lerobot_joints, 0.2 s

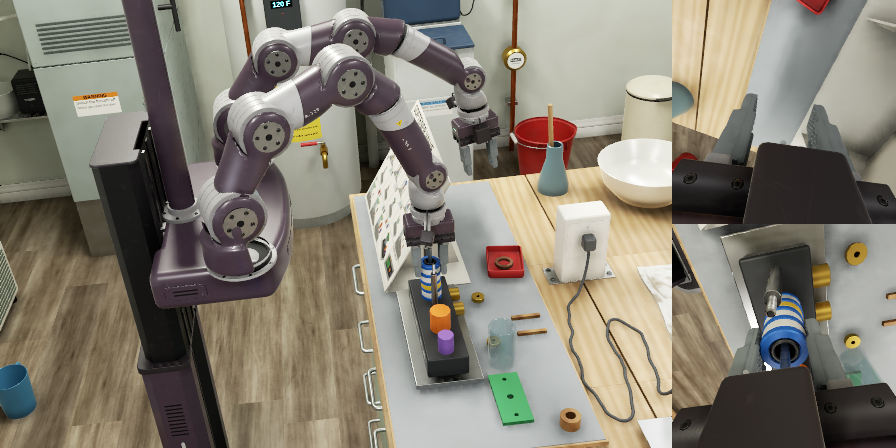R joints -17 27 31 96 1 25 -74, 421 -78 145, 1 1 -100, 100 0 1, 41. L joints 3 38 32 55 0 49 -84, 590 216 203, 12 0 -99, -98 -17 -12, 51. Torso joints 879. Base. Camera 221 -1419 1131, 1 84 -54, 99 -7 -9
{"right_j1.pos": -16.9, "right_j2.pos": 26.8, "right_j3.pos": 31.4, "right_j4.pos": 96.0, "right_j5.pos": 0.8, "right_j6.pos": 25.2, "right_j7.pos": -73.5, "right_grip.pos": 44, "left_j1.pos": 3.0, "left_j2.pos": 38.0, "left_j3.pos": 31.6, "left_j4.pos": 54.8, "left_j5.pos": 0.3, "left_j6.pos": 48.6, "left_j7.pos": -83.6, "left_grip.pos": 54, "t1.pos": 879.1, "forward.pos": 0.0, "left.pos": 0.0, "turn_left.pos": 0.0}

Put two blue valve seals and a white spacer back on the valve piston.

{"right_j1.pos": -16.9, "right_j2.pos": 26.8, "right_j3.pos": 31.4, "right_j4.pos": 96.1, "right_j5.pos": 0.8, "right_j6.pos": 25.2, "right_j7.pos": -73.6, "right_grip.pos": 59, "left_j1.pos": 3.0, "left_j2.pos": 38.1, "left_j3.pos": 31.6, "left_j4.pos": 54.8, "left_j5.pos": 0.3, "left_j6.pos": 48.7, "left_j7.pos": -83.6, "left_grip.pos": 54, "t1.pos": 879.0, "forward.pos": 0.2, "left.pos": 0.1, "turn_left.pos": 0.0}
